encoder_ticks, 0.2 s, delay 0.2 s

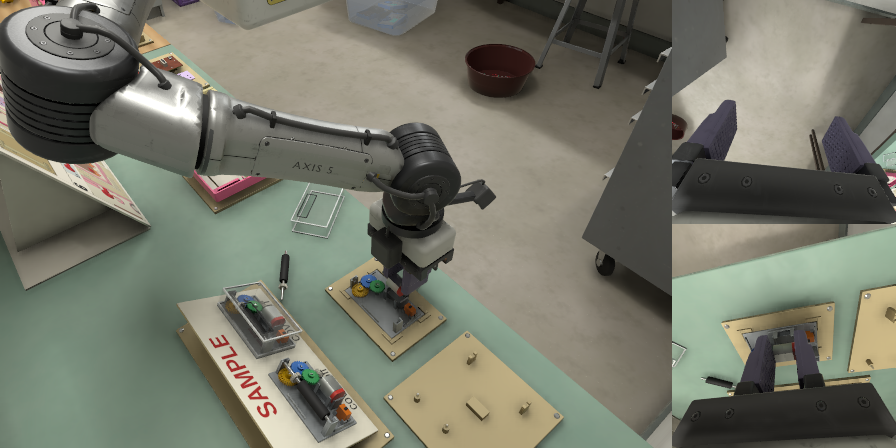R joints 90 39 -112 101 86 -69 -26, 515 -195 57, 0 0 -100, 100 -2 0, 24. L joints 87 46 -74 71 84 -102 24, 625 384 253, 0 0 -100, 0 -100 0, 94. Torso joints 306. Camera 786 -500 571, -56 41 -72, 62 79 -3
3071,2494,773,3197,3021,1268,1747,24,3041,2573,1204,2854,2999,883,2318,94,306

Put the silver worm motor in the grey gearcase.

3050,2478,780,3149,3075,1251,1689,0,3041,2573,1204,2855,2999,883,2319,94,306
